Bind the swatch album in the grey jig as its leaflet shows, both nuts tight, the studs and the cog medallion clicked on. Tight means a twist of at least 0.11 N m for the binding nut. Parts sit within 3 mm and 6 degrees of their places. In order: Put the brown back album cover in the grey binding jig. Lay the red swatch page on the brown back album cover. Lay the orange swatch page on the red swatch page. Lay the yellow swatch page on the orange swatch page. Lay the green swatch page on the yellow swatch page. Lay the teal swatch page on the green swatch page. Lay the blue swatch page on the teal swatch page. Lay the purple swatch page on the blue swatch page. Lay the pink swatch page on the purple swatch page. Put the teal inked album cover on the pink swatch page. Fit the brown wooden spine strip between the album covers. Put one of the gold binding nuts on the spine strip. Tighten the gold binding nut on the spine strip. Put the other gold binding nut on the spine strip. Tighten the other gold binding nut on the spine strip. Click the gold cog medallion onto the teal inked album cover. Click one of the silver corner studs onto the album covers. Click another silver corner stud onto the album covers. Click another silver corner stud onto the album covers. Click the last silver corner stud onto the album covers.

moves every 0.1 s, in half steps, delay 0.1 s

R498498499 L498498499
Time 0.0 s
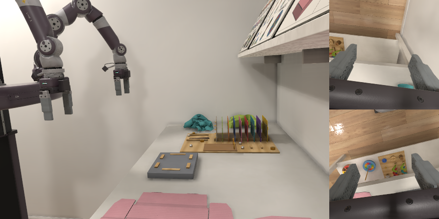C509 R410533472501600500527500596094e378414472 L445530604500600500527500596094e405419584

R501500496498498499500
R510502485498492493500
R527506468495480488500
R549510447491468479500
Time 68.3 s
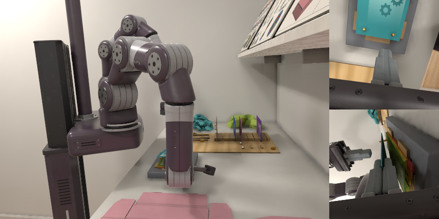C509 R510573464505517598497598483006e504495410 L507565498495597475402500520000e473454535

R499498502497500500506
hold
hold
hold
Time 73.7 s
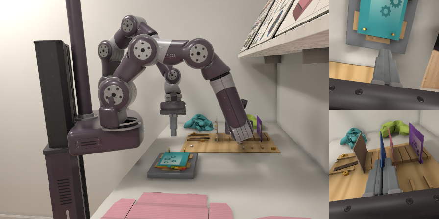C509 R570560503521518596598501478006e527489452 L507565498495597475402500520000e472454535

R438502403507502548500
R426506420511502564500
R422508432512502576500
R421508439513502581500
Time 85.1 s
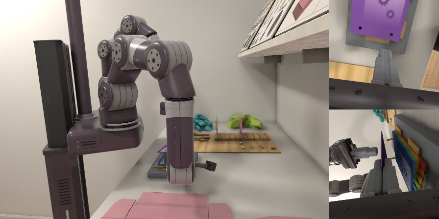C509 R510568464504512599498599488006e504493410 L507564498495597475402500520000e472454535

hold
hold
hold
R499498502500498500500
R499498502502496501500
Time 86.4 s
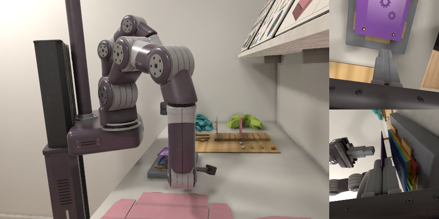C509 R510571464502511599497599489006e505496410 L507564498495597475402500520000e472454535

hold
hold
R497502503492500501500
R499504504485500503500
R499500504487500503500
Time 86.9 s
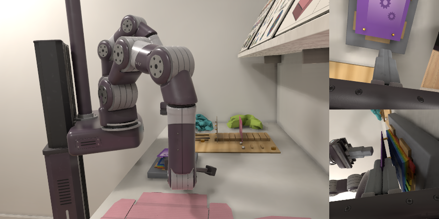C509 R510572464502514599497599486006e505496410 L507565498495597475402500520000e472454535

R499498502493500502514
R499500502497500500506
hold
R499498502
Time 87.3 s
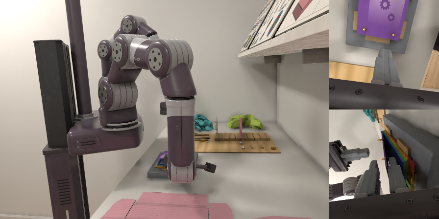C509 R510572464502520598496598480018e505493411 L507564498495597475402500520000e472454535

hold
hold
hold
R493494474
R491486448
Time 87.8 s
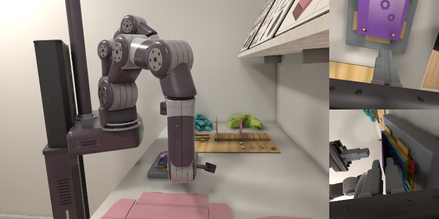C509 R510572464502520598496598480012e505493412 L507564498495597475402500520000e472454535

R503478440
R526472451500498497500
R558468484499498486500
R586470522499498470500
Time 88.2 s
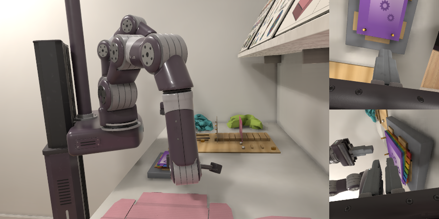C509 R513567452502521598498598480012e502490408 L507564498495597475402500520000e472454535

R596478560496496452500
R595488583494496442500
R595492593493496437500
R595492593493496434505
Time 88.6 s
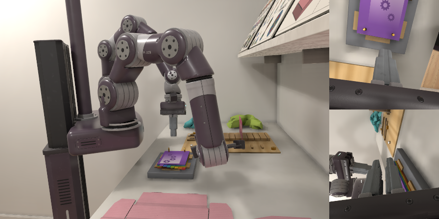C509 R536563468506523597538589477012e515485424 L507565498495597475402500520000e472454535

R593494591493496434500
R592494593493498434500
R593492594494498432500
R595492593494496432500
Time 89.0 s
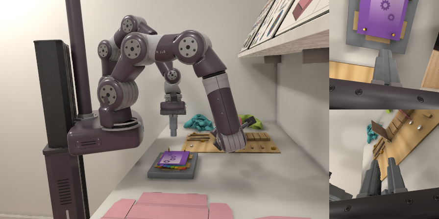C509 R557562488512523597577560476017e523486441 L507565498495597475402500520000e472454535

R592494593494496435500
R586494596495498438500
R575500600494498442500
R561508601494498451500
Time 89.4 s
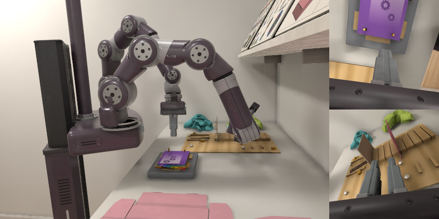C509 R575561508517520596596520479017e529491456 L507565498495597475402500520000e472454535

R542514590497500463500
R525514576498502475500
R510508545497502485500
hold
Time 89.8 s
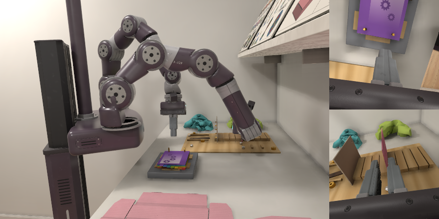C509 R582563523520518596598501480017e531496464 L507565498495597475402500520000e472454535

hold
hold
R505506528
R511512556
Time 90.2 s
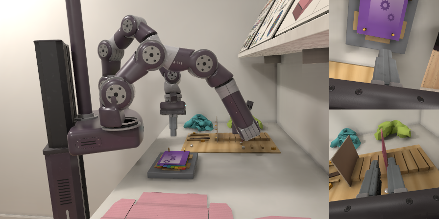C509 R582564526521518596598499479017e531497467 L507564498495597475402500520000e472454535

R513512568
R511510564
R505506541
R500502518
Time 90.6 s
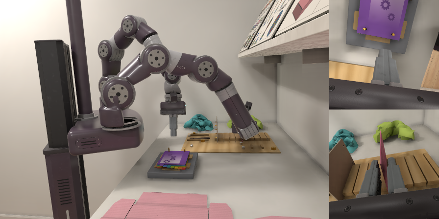C509 R585566538520518596598499479017e532501474 L507565498495597475402500520000e472454535

hold
hold
R500498500500500500483
hold
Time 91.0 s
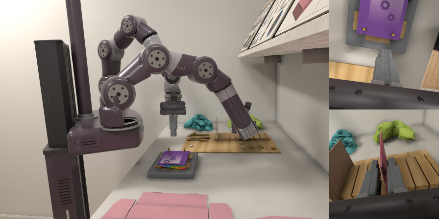C509 R585567539521518596598499479017e532502475 L507565498495597475402500520000e472454535

hold
hold
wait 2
R497476495
R494456482
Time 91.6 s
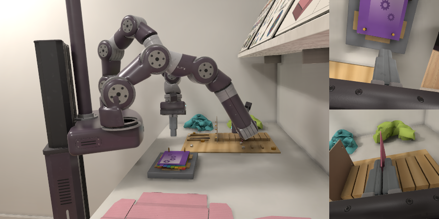C509 R585566539521518596598500479006e532502475 L507565498495597475402500520000e472454535

R485462446
R479480410
R475490387
R472494378502498501500
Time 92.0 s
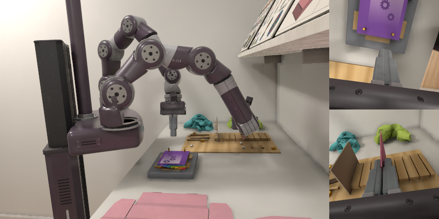C509 R582560525522519596598499478006e530494468 L507564498495597475402500520000e472454535

R471494376503498503500e497488419 Le499500502
R465496380502498507500
R448500391504500527500
R429502404507502548500
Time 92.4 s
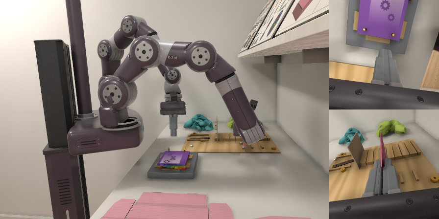C509 R576560498521518596598504478006e529491451 L507565498495597475402500520000e472454535

R417504422511502564500
R411508435512502576500
R410508443511502580500
R409506444513502581500
